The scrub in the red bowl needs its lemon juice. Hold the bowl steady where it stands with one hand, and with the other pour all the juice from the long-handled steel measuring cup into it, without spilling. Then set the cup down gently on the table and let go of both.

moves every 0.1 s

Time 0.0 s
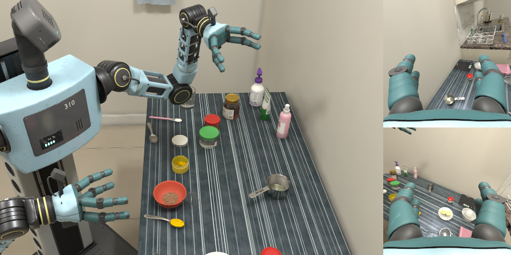C539 R458670404591507540541476412111t519434631i519566631m481566631r481434631e359722398 L535637509559513420420525445112t519566631i519434631m481434631r481566631e488704563

R499500500t500501500i500499500m500499500r500501500 L498499500t500499500i500501500m500501500r500499500
R501501504502498503500t500512500i500488500m500488500r500512500 L499504500498499503500t500488500i500512500m500512500r500488500
R504504509505495508500 L499512499494499509500t500488500i500512500m500512500r500488500
R509508517508491514500t500511499i500489499m500489499r500511499 L500526498489497516500t500489500i500511500m500511500r500489500
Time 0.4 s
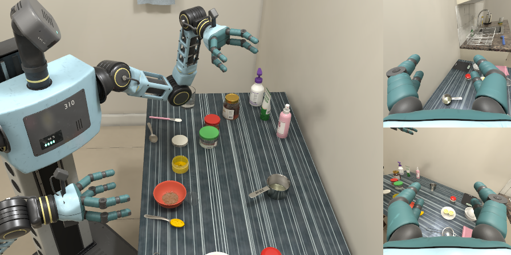C539 R459670406589511543545481413094t519445631i519556632m481556632r481444632e359721397 L535639509559514420419518444095t519555631i519444631m481444631r481556631e487705563

R514514524511487521500t500511499i500490499m500490499r500510499 L501539497484496523500t500489500i500511500m500511500r500489500
R519520530512485526500t500512500i500489500m500489500r500511500 L501553497481495528500t500489500i500511500m500511500r500489500
R522525535512484531500t500513500i500488500m500488500r500512500 L502563496479495531500t500489500i500511500m500511500r500489500
R523531540510485534500t500513500i500488500m500488500r500512500 L502571496479495532500t500489500i500511500m500511500r500489500
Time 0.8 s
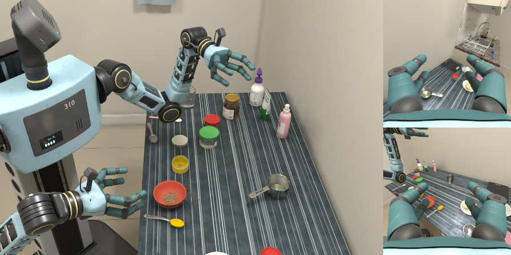C539 R466678417574529561561510421067t519460631i519543631m481543631r481457631e368716393 L536658508559514421423479439070t519542631i519456631m481456631r481544631e478719556

R525536543507486536500t500512500i500488500m500488500r500512500e546480497 L502575495479495531500t500489500i500511500m500511500r500489500e446546467
R526542545504487537500t500512500i500488500m500488500r500512500e549481503 L502577495480495530500t500489500i500511500m500511500r500489500e442540466
R527546546501489537500t500510500i500488500m500488500r500512500e551482509 L502578494481495529500t500488500i500512500m500512500r500488500e442532466
R526550546497491536500t500505500i500489500m500489500r500511500 L503578494482495528500t500488500i500512500m500512500r500488500e444523469
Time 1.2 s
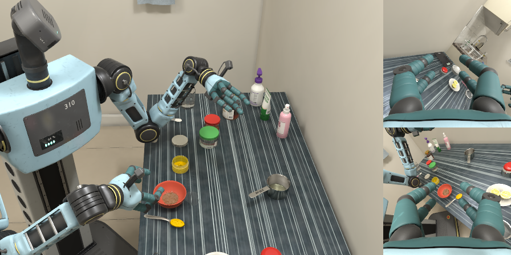C539 R474693432546552572561541432039t519474631i519530631m481529631r481471631e384709393 L537685506558516420442440446042t519528632i519469632m481469632r481531632e459734544

R525553546494493534500t500503500i500495500m500495500r500505500 L504578493483495527500t500494500i500512500m500512500r500488500e449516471
R524555546491495532500t500502500 L504578492483495526500t500494499i500506499m500506499r500494499e455510472
R523557545488497529500t500506499i500493498m500493498r500507498 L505577491483495526500t500498499e463506473
R521559543485498526500t500501500i500498500m500498500r500502500 L506576489483495526500t500494499i500507498m500507498r500493498e471503475
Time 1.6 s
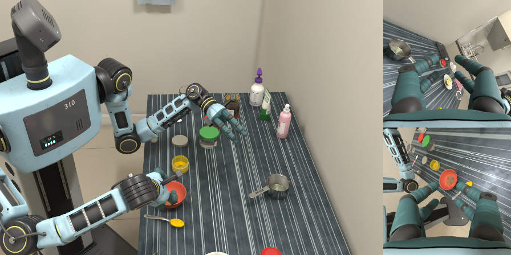C539 R482713448517571568547555431029t519478631i519523631m481523631r481477631e401703400 L539712503558516420467415459027t519521631i519477631m481477631r481523631e442738534

R519560542483499524500t500499500 L508576487483494526500t500500501i500501500m500501500r500499500e480501476
R516559539483501520500 L509572484484494526500t500495499i500508498m500508498r500492498e489500478
R513556535483501516500 L511566482484494525500t500501501i500500501m500500501r500500501e497499479
R508549528485502511500 L512552481486495522500t500501500e504499483
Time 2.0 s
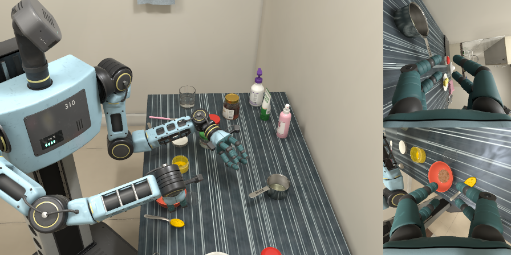C539 R488733460498585553534550421031t519476631i519524631m481524631r481476631e414698413 L543736498558518421497403477020t519518631i519482630m481482630r481518630e437738526

R504540521487501507500 L512539481489496517500e508499486
R501527513491501504500 L508523485494498511500e508499490
L504511491497499506500
R499504502
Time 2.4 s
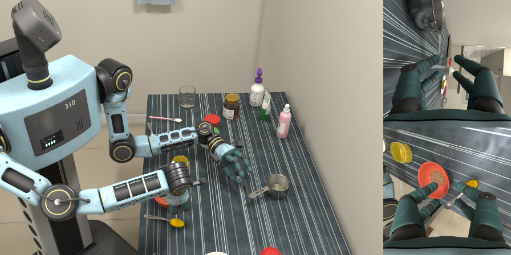C539 R489742464494590544531544416031t519476631i519524631m481524631r481476631e418697421 L546745493558519420511402485023t519520631i519480631m481480631r481520631e439738522

R498500501
hold
hold
hold
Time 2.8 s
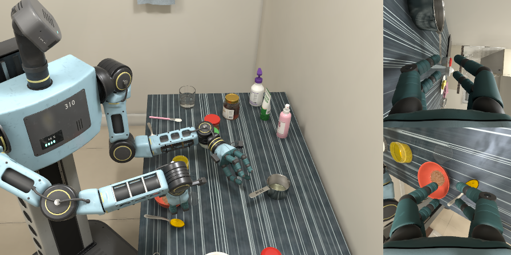C539 R489743465494590544531544415031t519476631i519524631m481524631r481476631e418697421 L546745493558519420511402485023t519520631i519480631m481480631r481520631e439738522

hold
hold
R498499500 L498498501
hold
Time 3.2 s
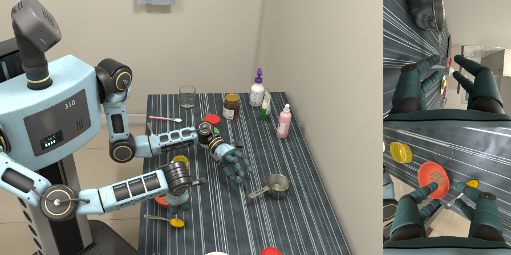C539 R488742465494590544531544415031t519476631i519524631m481524631r481476631e418697421 L546745493558519421511402485023t519520631i519480631m481480631r481520631e439738522

hold
R498499500
hold
hold
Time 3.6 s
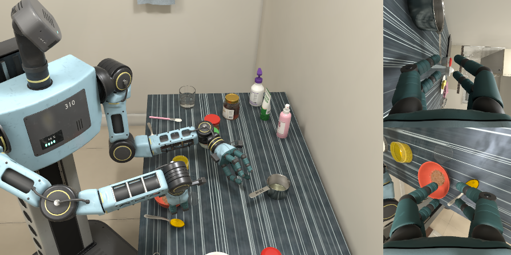C539 R488742465494590544531544415031t519476631i519524631m481524631r481476631e417697421 L546744493558519420511402485023t519520631i519480631m481480631r481520631e439738522

R498503502 L501501496
R498507504 L504503493
R498512506 L506508490
R498514507 L507513489
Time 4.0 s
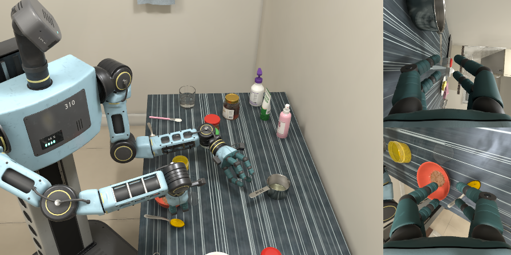C539 R488745466494590544531544416031t519476631i519524631m481524631r481476631e417698422 L548746491558519420511402485023t519520631i519480631m481480631r481520631e440738522

R498516508 L507516488
R497517508500501500500 L508516487500499500500
R497517508 L509512486
R497516508 L510508485
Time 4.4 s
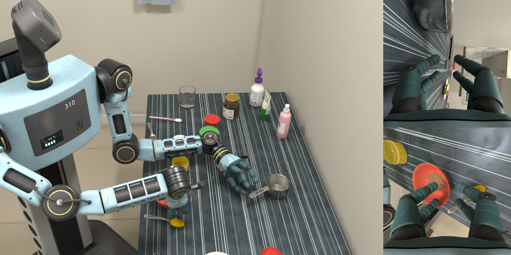C539 R488751469494589544530544415031t519476631i519524631m481524631r481476631e417700424 L551752486558519421511402485023t519520631i519480631m481480631r481520631e442738520

R498514508 L510503485
R498512507 L509501486
R498510505 L507499489
R498507503 L505499492
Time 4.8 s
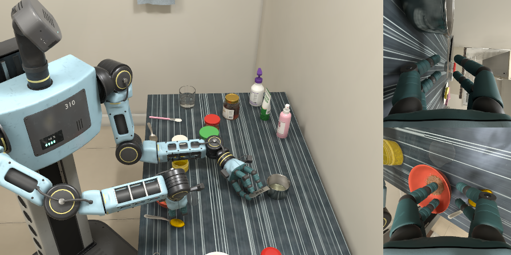C539 R487756471494589544530544415031t519476631i519524631m481524631r481476631e417702426 L554752482558519421511402485023t519520631i519480631m481480631r481520631e446737518

R498504502 L502499495
hold
hold
hold
